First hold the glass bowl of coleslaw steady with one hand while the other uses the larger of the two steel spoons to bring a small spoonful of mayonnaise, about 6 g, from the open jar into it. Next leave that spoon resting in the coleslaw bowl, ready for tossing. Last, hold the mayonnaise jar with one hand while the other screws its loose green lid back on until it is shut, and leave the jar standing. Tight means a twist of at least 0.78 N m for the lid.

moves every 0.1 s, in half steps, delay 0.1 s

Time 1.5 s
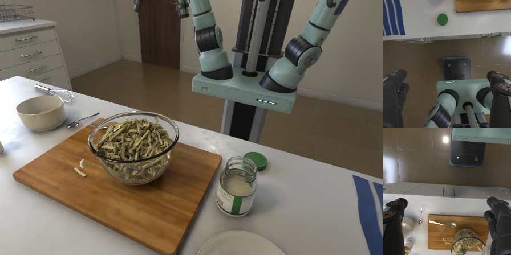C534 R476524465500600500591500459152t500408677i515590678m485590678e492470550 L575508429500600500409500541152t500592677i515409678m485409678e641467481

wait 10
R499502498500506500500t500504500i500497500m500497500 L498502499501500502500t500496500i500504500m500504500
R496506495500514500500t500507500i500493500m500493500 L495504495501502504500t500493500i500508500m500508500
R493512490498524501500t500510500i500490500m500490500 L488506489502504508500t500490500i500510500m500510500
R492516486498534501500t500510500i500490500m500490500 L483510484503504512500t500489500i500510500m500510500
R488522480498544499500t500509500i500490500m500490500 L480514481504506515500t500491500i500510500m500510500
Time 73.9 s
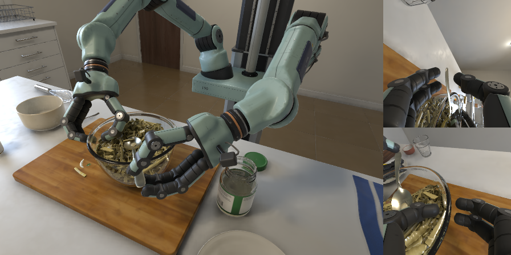C534 R447587358512569429402521504026t500475659i515524660m485524660e465514489 L483577322415540466461408491024t500524676i515478678m485478678e585529422

hold
hold
hold
hold
hold
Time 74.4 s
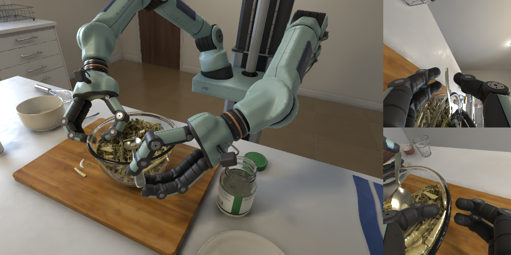C534 R447587358512569429402521504026t500475659i515524660m485524660e465514489 L483577322415540466461408491024t500524676i515478678m485478678e585529422

hold
hold
hold
hold
hold
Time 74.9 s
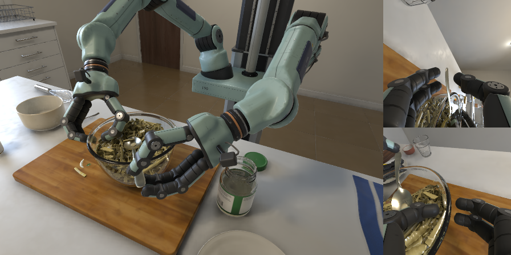C534 R447587358512569429402521504026t500475659i515524660m485524660e465514489 L483577322415540466461408491024t500524676i515478678m485478678e585529422

hold
hold
hold
hold
hold
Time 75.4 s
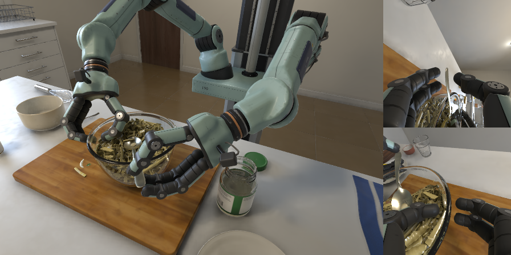C534 R447587358512569429402521504026t500475659i515524660m485524660e465514489 L483577322415540466461408491024t500524676i515478678m485478678e585529422

hold
hold
hold
hold
hold
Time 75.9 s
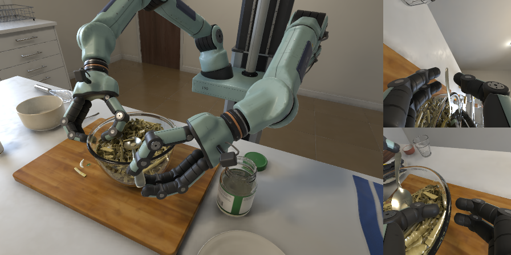C534 R447587358512569429402521504026t500475659i515524660m485524660e465514489 L483577322415540466461408491024t500524676i515478678m485478678e585529422

hold
hold
hold
hold
hold
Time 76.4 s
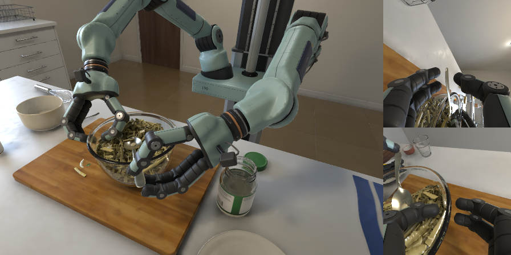C534 R447587358512569429402521504026t500475659i515524660m485524660e465514489 L483577322415540466461408491024t500524676i515478678m485478678e585529422

Rt500500501
hold
hold
hold
hold
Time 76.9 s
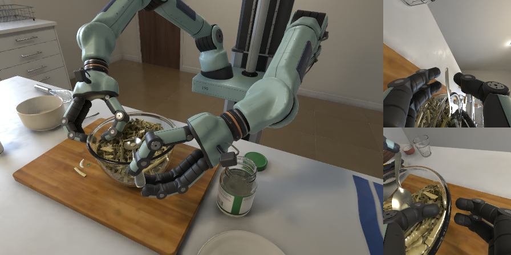C534 R447587358512569429402521504026t500475659i515524660m485524660e465514489 L483577322415540466461408491024t500524676i515478678m485478678e585529422

hold
Rt500500499
hold
hold
hold
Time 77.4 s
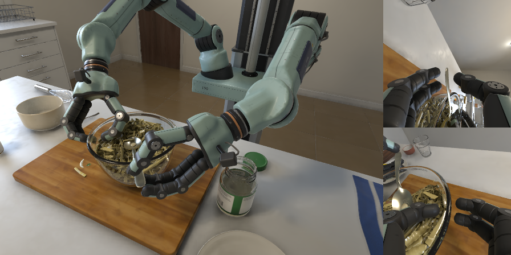C534 R447587358512569429402521504026t500475658i515524660m485524660e465514489 L483577322415540466461408491024t500524676i515478678m485478678e585529422

hold
hold
hold
hold
R501494502t500499500i500501500m500501500 L507496502t500501500i500498500m500498500
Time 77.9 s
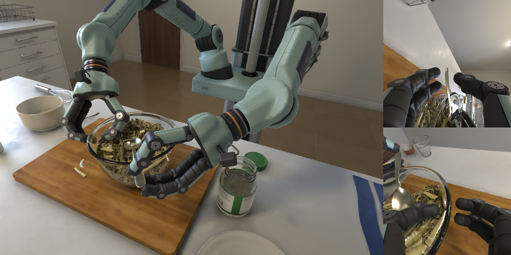C534 R447587358512569429402521504026t500475658i515524660m485524660e465514489 L483577322415540466461408491024t500524676i515478678m485478678e585529422

R501488502t500495500i500504500m500504500 L512494505t500505500i500495500m500495500
R499476504t500491500i500508500m500508500 L521488509t500508500i500492500m500492500
R500468506t500489501i500510501m500510501 L529484513t500510500i500490500m500489500
R498456509t500489506i500511506m500511506 L537472514t500511500i500489500m500488500
R501450510t500489511i500508508m500508508 L542466517t500511500i500488500m500488500
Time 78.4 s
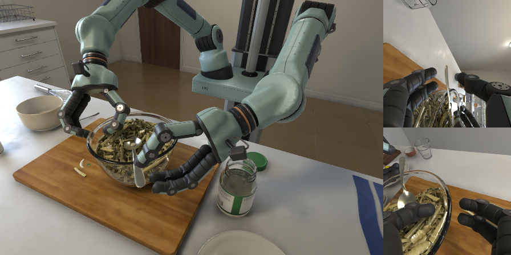C534 R447580359512569428402521504047t500464660i515534662m485534662e466511491 L489574325415539465461408492045t500535676i515467678m485467678e590520423

R504448513498498501500t500491513i500510513m500510513 L545458518499502498500t500512500i500488500m500488500e528444519
R509450518496496501500t500492512i500511513m500511513 L543452519499502496500t500512500i500488500m500488500e524444524
R519452524494496500500t500489508i500511509m500511509 L542448523497504490500t500512500i500488500m500488500
R529452529492494500500t500488504i500512504m500512504 L546454529495508483500t500512500i500488500m500488500
R543458534488492501500t500487501i500512501m500512501 L550462536492512473500t500508500
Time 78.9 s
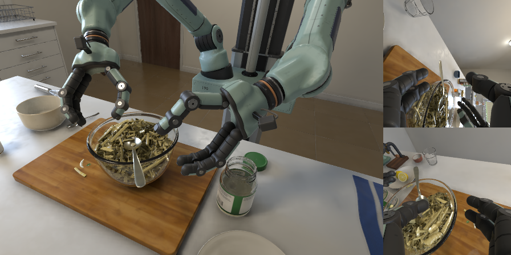C534 R451567364514566426402520500081t500447677i515551678m485551678e467502499 L501562331417544467455411495080t500553676i515450678m485449678e597505430

R552466537486492502500t500489500i500512500m500512500 L551470540490514465500
R562476536488492501500 L550478544489516462500
R570482534490492501500 L552484545490518459500
R577488530490494501500 L554490545490520457500
R579494529490494503500 L554492543492522457500
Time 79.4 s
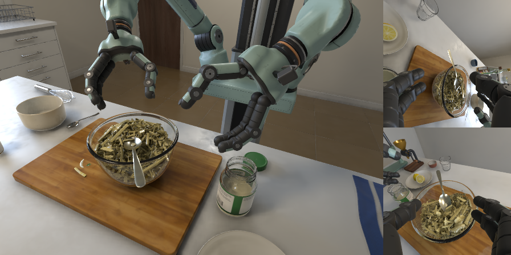C534 R467561373518558420402518492103t500437677i515562678m485562678e466493513 L515557342431567473429431511089t500557676i515445678m485445678e597493441

R582496531490494503500 L552496545492524459500
R583498528492494500500 L552498545495524460500
R583496528492494500500 L552500545497526459500
R581496529492494500500 L550504544497528459500
R580500525490494501500 L550506544499528461500
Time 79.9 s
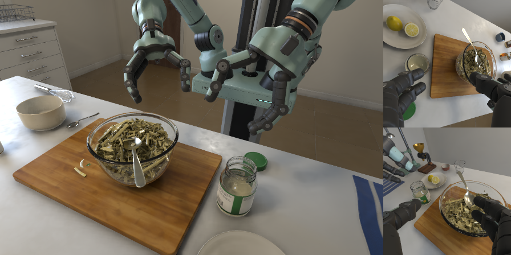C534 R489560381520551417402516486103t500436677i515562678m485562678e467489521 L530557354453586481414460532089t500557676i515445678m485444678e596488448

R579506521490494501500 L551508546501530460500
R572516513490494501500 L552508545502530462500
R566526504488494501500 L550510544504530463500
R559540494486494502500 L550512544506532463500
R552548485485496504500e464558454 L548514543509532464500
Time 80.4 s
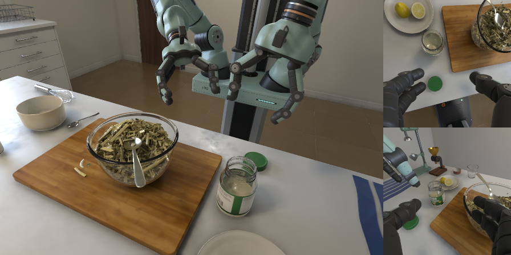C534 R507565384524543413403512479103t500436677i515562678m485562678e462495518 L544560366479598492417487555089t500557676i515445678m485444678e595486452

R550554479483496505500e465568443 L543512540508528469500
R552556477482494503500e463578438 L538510533507524473500
R549558476482494503500e465586437 L527508523507518479500
R545558477482494503500e472590437 L515508516506512486500
R545556475482494503500 L507506509
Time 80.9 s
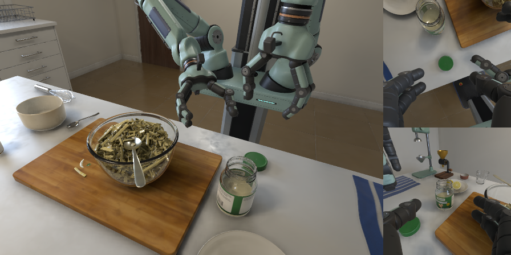C534 R520579378527530408404505474103t500436677i515562678m485562678e454514502 L553562374499600500428499569089t500557676i515445678m485444678e592486454

R540552474484496502500
R533546470488496503500
R523538464492496502500
R511530459494498502500
R504524457496498501500
